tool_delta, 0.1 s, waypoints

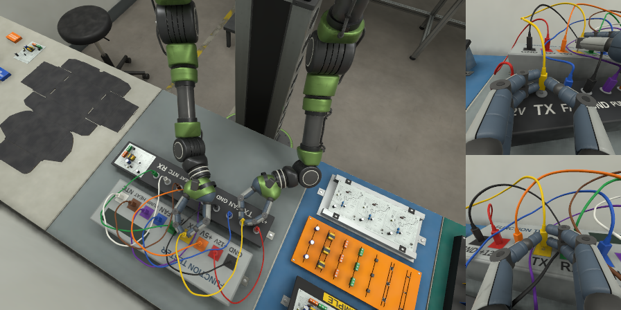R -132 679 90, -28 8 -96, -96 -8 27, 5, tips 0 -11 143, 12 12 146, -12 11 146. L 28 732 133, -61 8 -79, -79 0 61, 5, tips 0 10 143, 12 -12 146, -12 -12 146. Base. Camera 796, -1 91 42, 100 1 0

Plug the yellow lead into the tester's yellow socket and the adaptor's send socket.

R485498501500500500495t500523487i500480490m500480490 L485500501500499501495t500469479i500528486m500529485 B500500500
